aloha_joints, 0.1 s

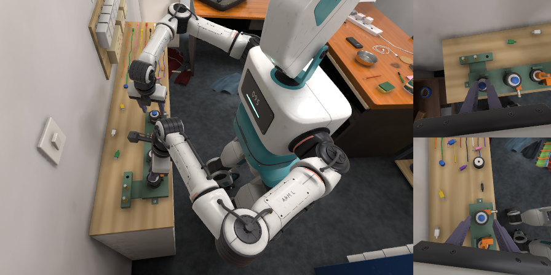R joints 102 37 -102 98 -84 98 -9, 448 -223 920, -9 -24 -97, -94 35 0, 63. L joints 98 26 -97 104 82 -80 71, 488 63 917, 26 -3 -97, -13 -99 0, 21. Torso joints 328. Base. Camera 460 404 1617, -23 -53 -82, -96 26 10
[1.717, 0.452, -1.696, 1.809, 1.432, -1.394, 1.245, 0.16, 1.775, 0.638, -1.785, 1.718, -1.465, 1.713, -0.164, 0.49, 0.328, 0.000, 0.000, 0.000]

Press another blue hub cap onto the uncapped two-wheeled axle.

[1.711, 0.450, -1.698, 1.809, 1.424, -1.387, 1.249, 0.00, 1.784, 0.762, -1.795, 1.805, -1.522, 1.707, -0.357, 0.49, 0.328, 0.000, 0.000, 0.000]
